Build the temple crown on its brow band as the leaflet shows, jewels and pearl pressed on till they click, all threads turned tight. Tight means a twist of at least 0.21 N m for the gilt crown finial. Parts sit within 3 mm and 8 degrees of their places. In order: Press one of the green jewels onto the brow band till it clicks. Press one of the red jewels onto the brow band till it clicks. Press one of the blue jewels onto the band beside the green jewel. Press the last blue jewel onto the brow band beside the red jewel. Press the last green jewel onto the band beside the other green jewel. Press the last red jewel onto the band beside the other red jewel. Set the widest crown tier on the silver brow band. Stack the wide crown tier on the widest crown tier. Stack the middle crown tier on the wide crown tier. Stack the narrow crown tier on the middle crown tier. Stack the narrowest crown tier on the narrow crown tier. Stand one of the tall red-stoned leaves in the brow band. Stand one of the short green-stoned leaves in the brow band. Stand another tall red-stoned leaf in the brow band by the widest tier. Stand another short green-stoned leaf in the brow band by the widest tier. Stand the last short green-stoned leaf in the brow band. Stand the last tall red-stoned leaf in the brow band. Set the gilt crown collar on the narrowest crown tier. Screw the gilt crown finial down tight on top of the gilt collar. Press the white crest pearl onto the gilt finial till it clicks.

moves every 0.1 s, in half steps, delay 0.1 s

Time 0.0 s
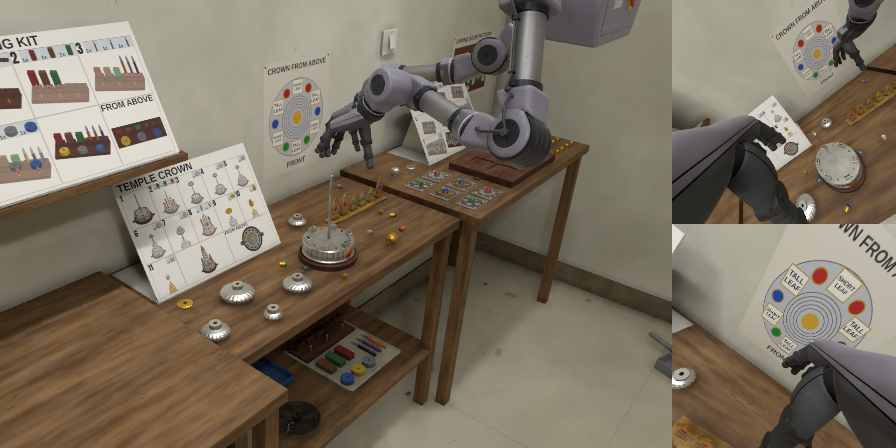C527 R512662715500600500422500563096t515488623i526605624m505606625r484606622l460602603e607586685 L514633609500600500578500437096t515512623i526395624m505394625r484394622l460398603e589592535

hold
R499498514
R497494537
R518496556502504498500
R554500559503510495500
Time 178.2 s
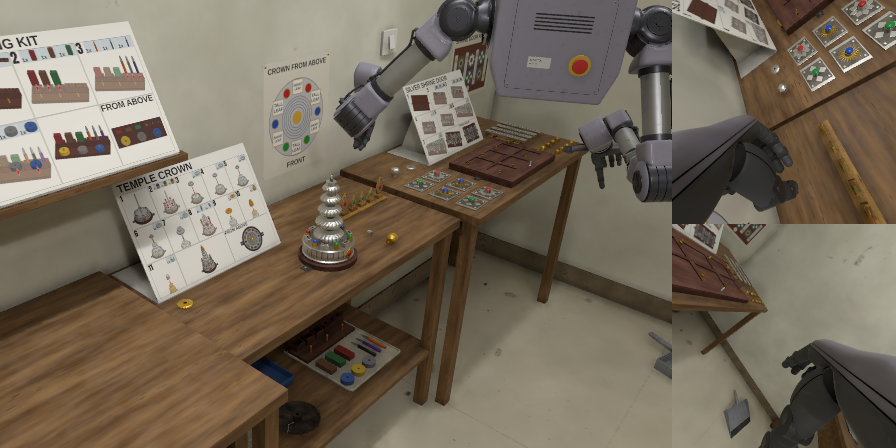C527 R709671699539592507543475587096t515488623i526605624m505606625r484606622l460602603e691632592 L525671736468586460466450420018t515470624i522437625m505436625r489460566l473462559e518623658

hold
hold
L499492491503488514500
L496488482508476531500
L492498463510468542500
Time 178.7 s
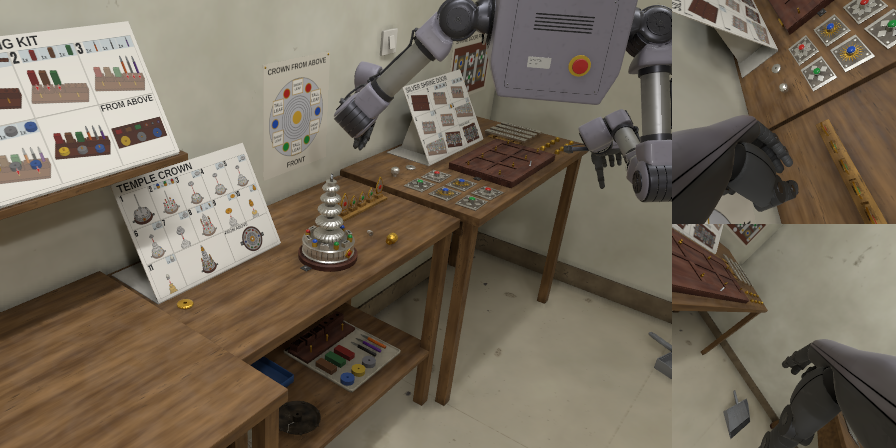C527 R709671699539592507543475587096t515488623i526605624m505606625r484606622l460602603e691632592 L524670736466585460471450418018t515470624i522437625m505436625r489460566l473462559e519624657

L487514450510466547500
L480528433510464548500
L474538420510464548500
L471544412510464548500
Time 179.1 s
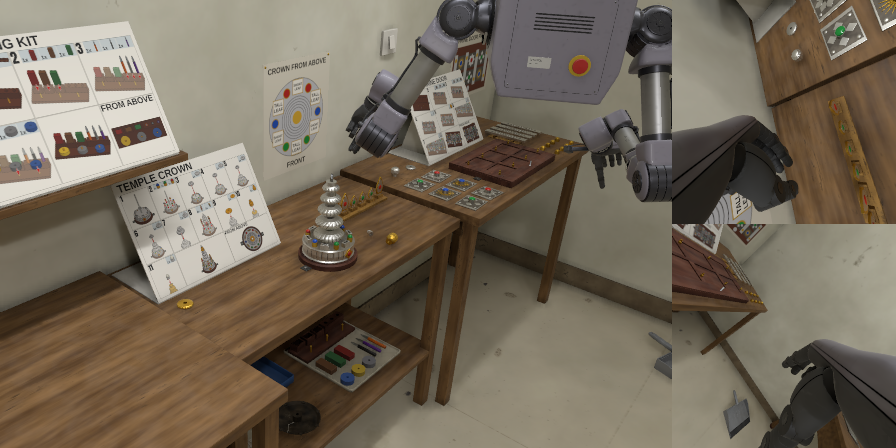C527 R710671699539592507543475587096t515488623i526605624m505606625r484606622l460602603e691632592 L521672726452576456507453412018t515470624i522437625m505436625r489460566l473462559e535634648

L471546412511464549500
L473548413511464551500
L472548415509464550500
L474544426510464548500
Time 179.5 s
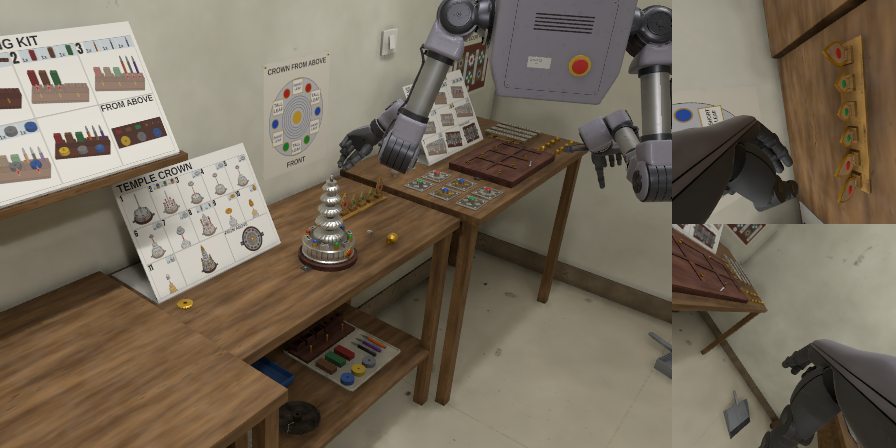C527 R710671699539592507543475587096t515488623i526605624m505606625r484606622l460602603e691632592 L515681708441561447544469416018t515470624i522437625m505436625r489460566l473462559e548638633

L479542443510466547500
L486544458510468542500
L491540473508476535500
L496526488505486521500
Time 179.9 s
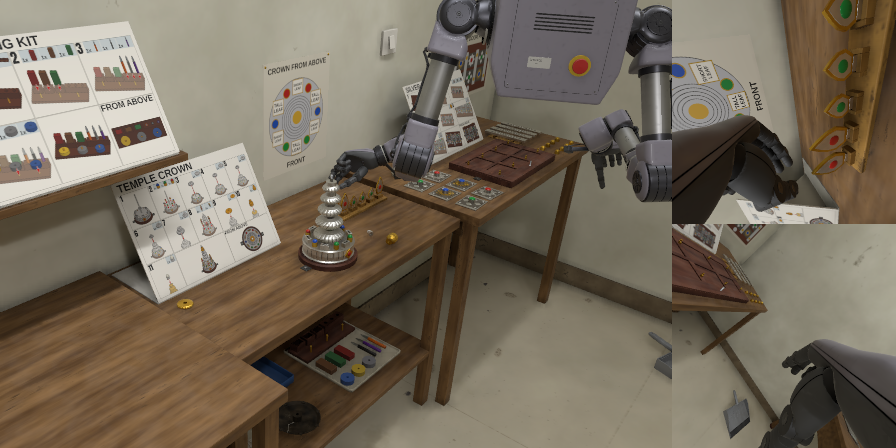C527 R710671699539592507543475587096t515488623i526605624m505606625r484606622l460602603e691632592 L510689695438545436570494429018t515470624i522437625m505436625r489460566l473462559e555640632

hold
hold
L498500499
hold
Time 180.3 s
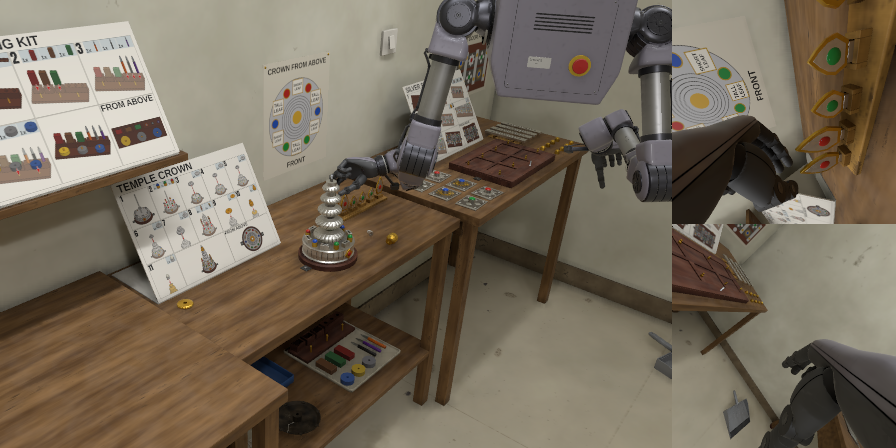C527 R709671699539592507543475587096t515488623i526605624m505606625r484606622l460602603e691632592 L510692693438540433574503433018t515470624i522437625m505436625r489460566l473462559e558641635

hold
L498500499
hold
hold
